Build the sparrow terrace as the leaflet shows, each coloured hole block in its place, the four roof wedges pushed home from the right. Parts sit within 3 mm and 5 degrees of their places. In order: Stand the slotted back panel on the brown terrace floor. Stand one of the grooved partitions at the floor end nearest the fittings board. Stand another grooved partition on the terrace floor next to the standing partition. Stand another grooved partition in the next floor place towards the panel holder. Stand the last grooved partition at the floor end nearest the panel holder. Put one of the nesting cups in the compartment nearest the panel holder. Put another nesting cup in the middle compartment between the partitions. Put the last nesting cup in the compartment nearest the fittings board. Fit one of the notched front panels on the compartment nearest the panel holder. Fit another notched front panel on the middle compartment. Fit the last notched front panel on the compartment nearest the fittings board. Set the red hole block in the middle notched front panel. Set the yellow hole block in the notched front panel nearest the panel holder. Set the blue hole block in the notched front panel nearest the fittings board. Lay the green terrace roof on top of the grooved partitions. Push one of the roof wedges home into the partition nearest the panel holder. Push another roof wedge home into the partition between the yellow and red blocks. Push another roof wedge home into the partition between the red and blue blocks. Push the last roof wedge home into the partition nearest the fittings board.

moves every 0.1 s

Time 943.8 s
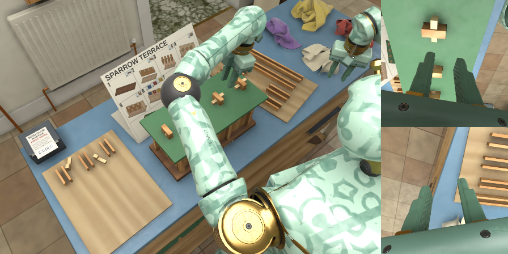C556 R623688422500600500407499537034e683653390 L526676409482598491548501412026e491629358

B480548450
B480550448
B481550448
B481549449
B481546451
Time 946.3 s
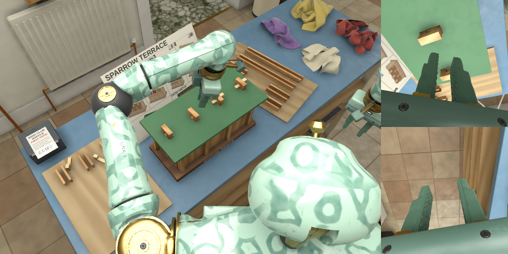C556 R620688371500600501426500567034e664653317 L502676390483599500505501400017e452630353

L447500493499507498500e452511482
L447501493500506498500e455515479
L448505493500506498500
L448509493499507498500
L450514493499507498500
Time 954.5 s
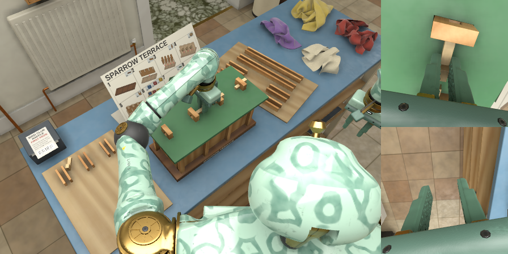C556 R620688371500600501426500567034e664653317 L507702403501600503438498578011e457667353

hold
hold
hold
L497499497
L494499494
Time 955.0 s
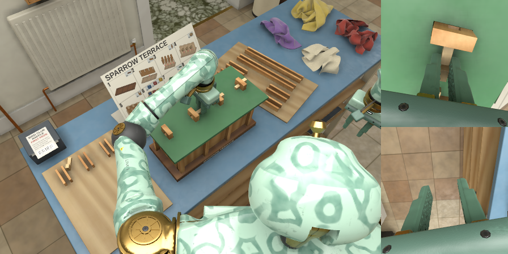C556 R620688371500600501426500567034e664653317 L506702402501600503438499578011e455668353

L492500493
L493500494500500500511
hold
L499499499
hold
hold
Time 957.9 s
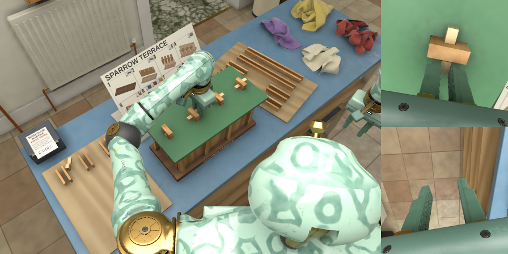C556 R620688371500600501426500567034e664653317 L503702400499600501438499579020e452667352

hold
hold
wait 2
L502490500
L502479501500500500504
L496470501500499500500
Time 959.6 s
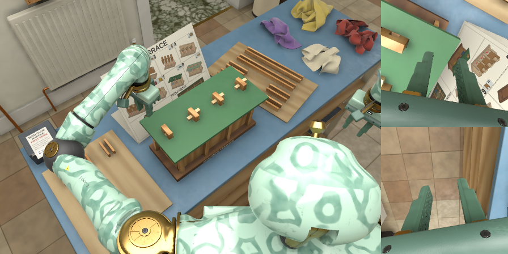C556 R620688371500600501426500567034e664653317 L458689390500600501421499561030e419657333

L450513487499492501500
L451517488499492501500
L452521488500492500500
L455525488500492500500
L456527489500492500500
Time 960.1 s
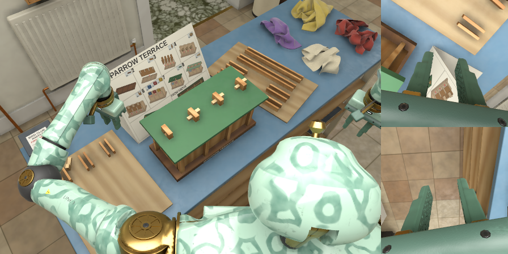C556 R620688371500600501426500567034e664653317 L431699384500600501412499548030e408661317

L458530490500492500500
L459531490501492501500
L459532490501492501500
L459532489500493500500
L459531489500493500500
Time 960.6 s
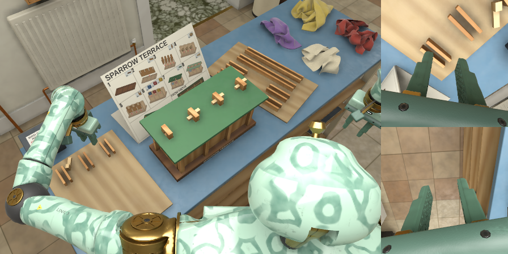C556 R620688371500600501426500567034e664653317 L409717379500600501406500535030e404663306

L459531490500492500500
L461530491501492500500
L464529491501493501500
L469525492500494501500
L476521495500495500500
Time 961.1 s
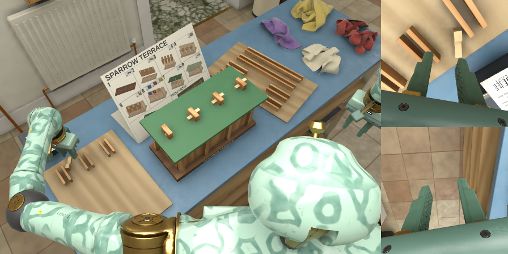C556 R620688371500600501426500567034e664653317 L388733374500600501403500522030e404667304

L486517498e508521503
L494515499e513534502
L498510498500499501500e511527500
hold
hold
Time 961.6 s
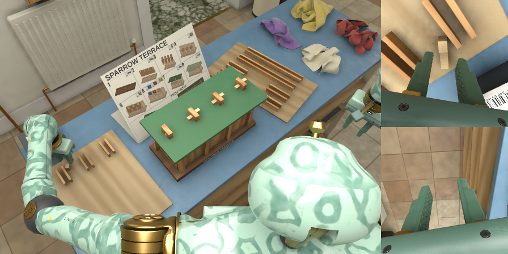C556 R620688371500600501426500567034e664653317 L384739374500600501402499519030e408677305

L500499500
L500500500500499500500
L501502500500495500500
L501506500500491500500
L501510500
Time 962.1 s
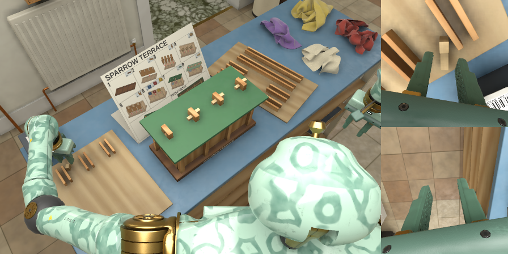C556 R620688371500600501426500567034e664653317 L384740374499600501401499512030e409678305

L501512500
L501513500
L500511499501499500500
L500506499
L500502500500500500500
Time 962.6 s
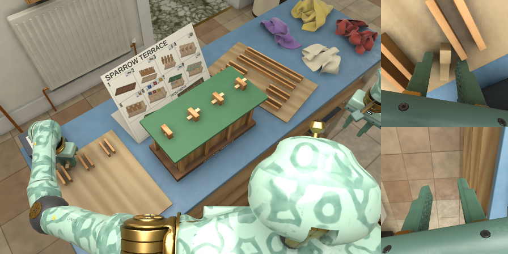C556 R620688371500600501426500567034e664653317 L384746374500600501400499510030e410680306

hold
L500499500500500500470
hold
hold
L500500499
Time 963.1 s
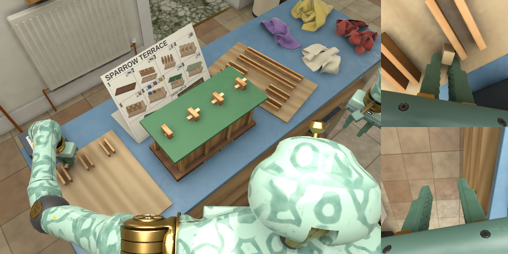C556 R620688371500600501426500567034e664653317 L384746374500600501400500510011e410680306

hold
hold
L501489500
L502479500500499500500
L510472501500493500500
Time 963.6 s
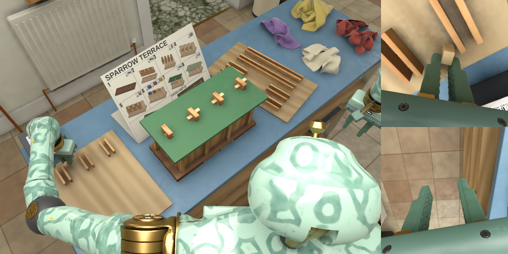C556 R620688371500600501426500567034e664653317 L385740374499600501400499508011e409678305

L518470502500486500500
L522470503500483500500
L525471503500482499500
L526471504500481499500
L525471504500480499500
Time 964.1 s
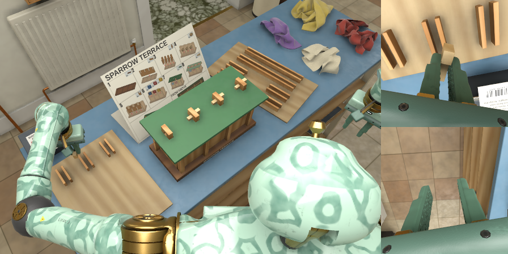C556 R620688371500600501426500567034e664653317 L398725376499600502403499476011e405672302

L525471504500480499500
L526472503500481499500
L525471503500481499500
L525471504499481499500
L525471504499481499500
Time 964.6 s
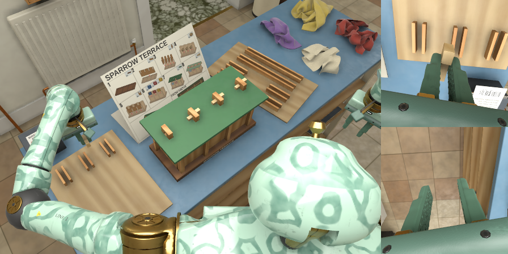C556 R620688371500600501426500567034e664653317 L411709377499600501418500443011e404666305

L525472504500481499500
L525472504500481500500
L526472503500481500500
L526473504500481499500
L526476504500481499500
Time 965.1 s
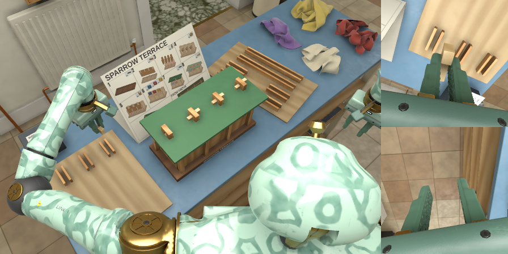C556 R620688371500600501426500567034e664653317 L425694380500600501443501418011e405660311

L527479504500481500500
L528481504500480500500
L529484504500480499500
L530487504500481499500
L531491504500481499500
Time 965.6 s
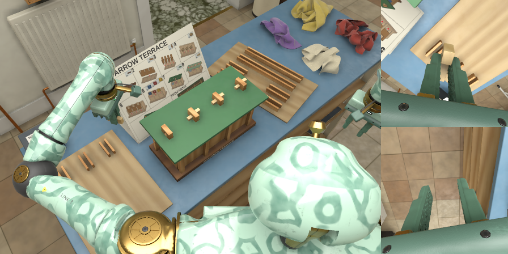C556 R620688371500600501426500567034e664653317 L441686382499600502475501403011e408655319

L532493505500481499500
L533497505500481500500
L534499505500481500500
L535502505500481499500
L535505505500481499500
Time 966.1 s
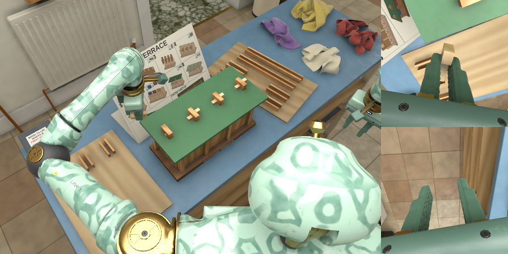C556 R620688371500600501426500567034e664653317 L459685384500600501511501401011e415651329

L536507505500481499500
L536508506500481500500
L536508506500481500500e520504520
L536508506501481499500e520503519
L536510505501481499500e521502518
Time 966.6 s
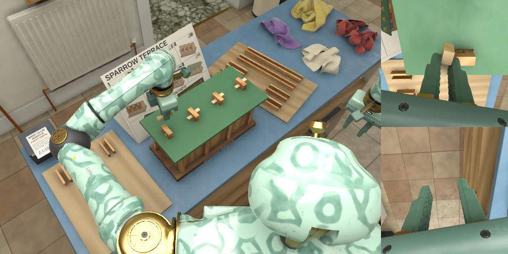C556 R620688371500600501426500567034e664653317 L479690388500600501545501411011e425652339

L533512504500482500500
L523518500500486500500
L512524496501490499500
L502522495
L497515496
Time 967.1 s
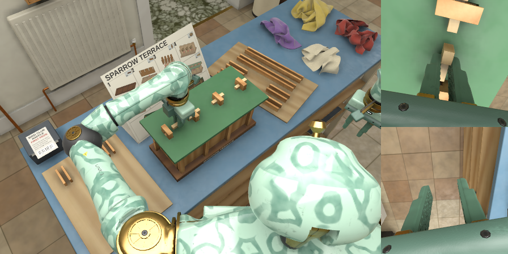C556 R620688371500600501426500567034e664653317 L487700387500600502562501421011e430656343

L497507497500500500500
hold
hold
hold
L498500498
L496501497
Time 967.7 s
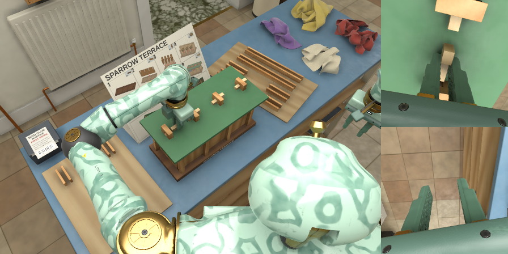C556 R620688371500600501426500567034e664653317 L486702386500600502562501421011e429657342

L496501496
L496500496
L496500496500499500500
L496500497
hold
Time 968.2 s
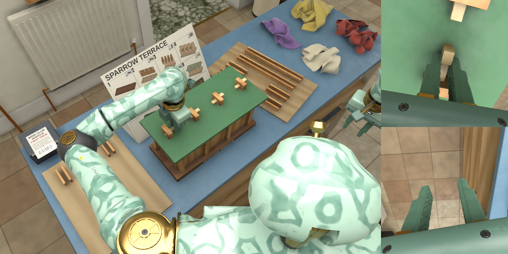C556 R620688371500600501426500567034e664653317 L484702385500600502562501422011e427657340

hold
hold
L498500498
L495500496
L494500495500500499500
L495500496500500499511
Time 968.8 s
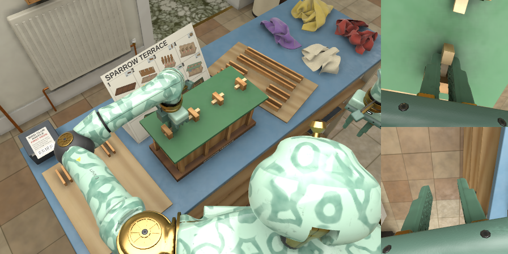C556 R620688371500600501426500567034e664653317 L482702383501600502562501422011e425657339

L497500497
hold
hold
L501499500
L504499503
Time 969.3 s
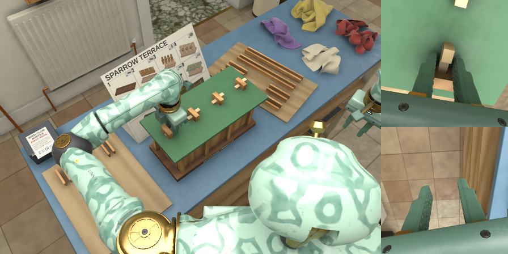C556 R620688371500600501426500567034e664653317 L482702383501600502562501422022e424657338

L508499506500501501500
L509498507
L507498506
L504499503
L501500500500500500500
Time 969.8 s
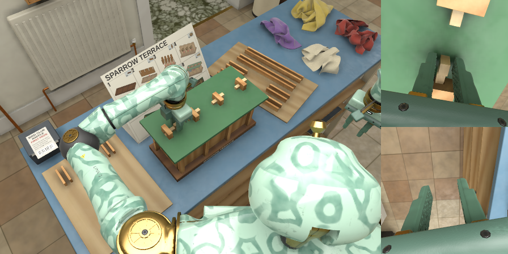C556 R620688371500600501426500567034e664653317 L485702386500600501562501421022e428657341

hold
L500499499500500500478
hold
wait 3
L500500500
hold
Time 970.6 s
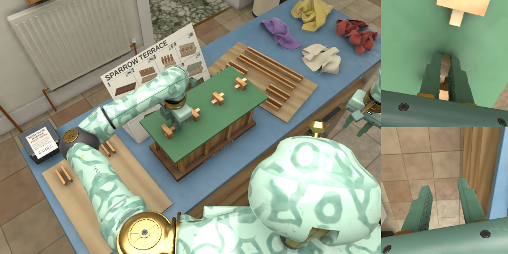C556 R620688371500600501426500567034e664653317 L485702386500600501562501421011e428657341

hold
L496500496
L492500493
L491500493
L493500494
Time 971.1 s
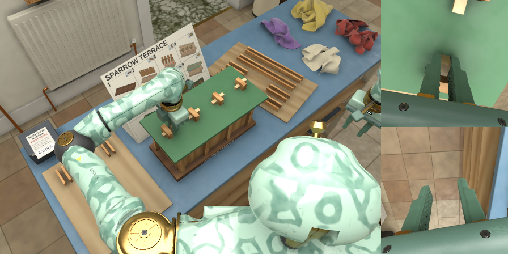C556 R620688371500600501426500567034e664653317 L482702384500600502562501421011e426657339

L495499496
L496499497
hold
L499500499
hold
hold
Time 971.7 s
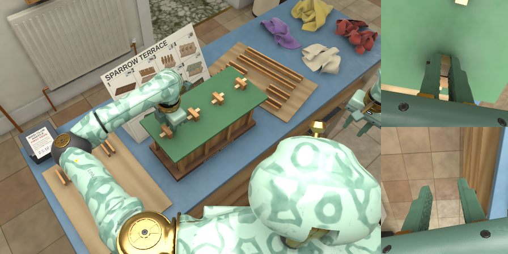C556 R620688371500600501426500567034e664653317 L481702383500600501562501421011e424657338

L500500499500500500515
hold
hold
hold
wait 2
L501490501
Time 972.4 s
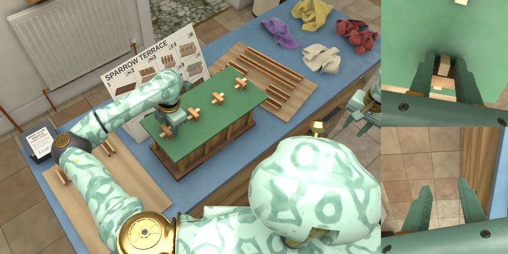C556 R620688371500600501426500567034e664653317 L481701382500600501562501421026e424657338

L504481501500500500540
L508474495500500500540
L513470486500500500532
L518467478
L520466473e504477504
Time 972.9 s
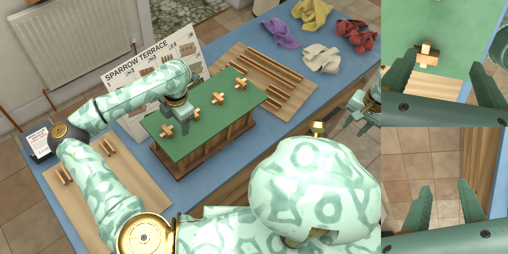C556 R620688371500600501426500567034e664653317 L488686376500600502562501421070e425647340

L520467471
L520469472
L517473475
L515477479
L511483484
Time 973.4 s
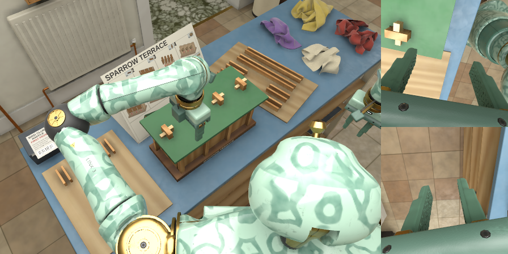C556 R620688371500600501426500567034e664653317 L497672363500600502562502421070e429634342

L508488489
L505494493
hold
hold
hold
L501504508500500500460
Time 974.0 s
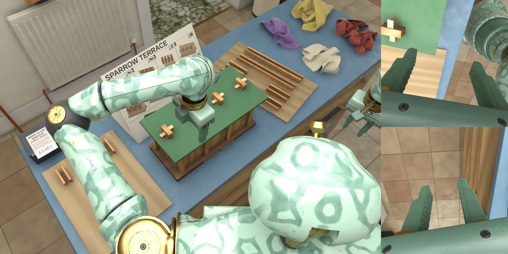C556 R620688371500600501426500567034e664653317 L498669361500600501562501421070e430631342

L503508517500500500460
L506513526500500500460
L508516532500500500470e514519513
L508518537
L508520540
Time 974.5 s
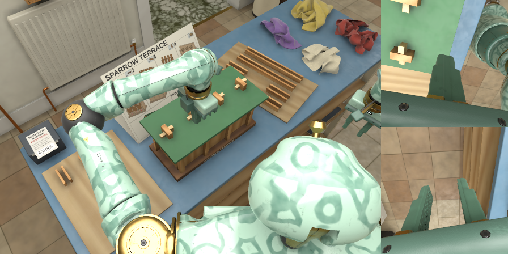C556 R620688371500600501426500567034e664653317 L502677375500600500562500421000e436638347

L509521541
L509521541
L508520540
L508519537
L507519530e523521508
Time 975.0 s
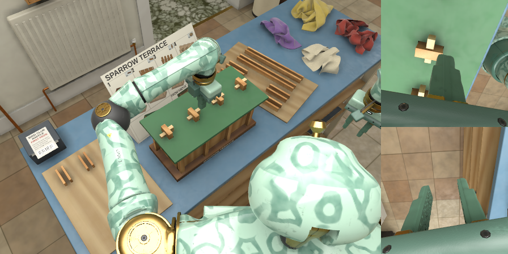C556 R620688371500600501426500567034e664653317 L506688397500600500562500421000e449647354

L504520522e517520505
L502522513
L500522506
L499519501
L499513500
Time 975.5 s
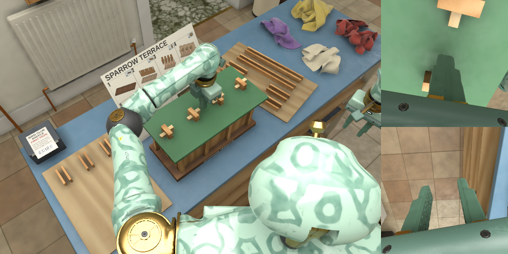C556 R620688371500600501426500567034e664653317 L508699403500600501562500421000e454656355

L500507499
L500502499
hold
hold
L498500498
L496500497
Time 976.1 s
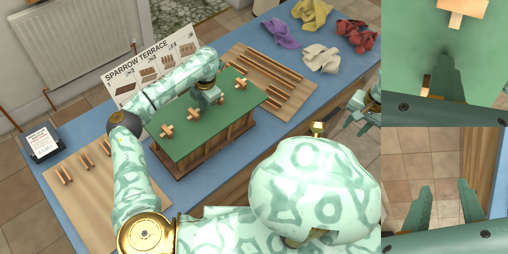C556 R620688371500600501426500567034e664653317 L507701403500600501562501421000e454657354

L495500496
L496499496
L498500497
hold
hold
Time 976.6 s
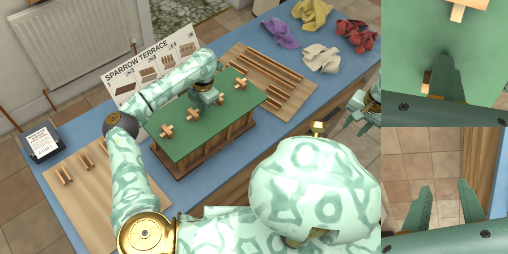C556 R620688371500600501426500567034e664653317 L506701402500600501562501421000e452658354

L499499499
L500498500500500500516
L503494502
L506488504
L506479503
L506471499500500500540
